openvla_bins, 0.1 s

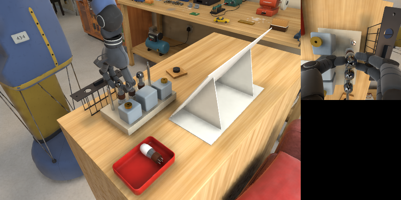R -119 -50 814, 1 75 67, -74 -44 51, 22, tips 0 -24 158, 15 19 160, -15 22 161. Camera 593, -7 -77 -63

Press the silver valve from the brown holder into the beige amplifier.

128 129 130 128 128 128 12 128 128 128 128 128 128 128 128 128
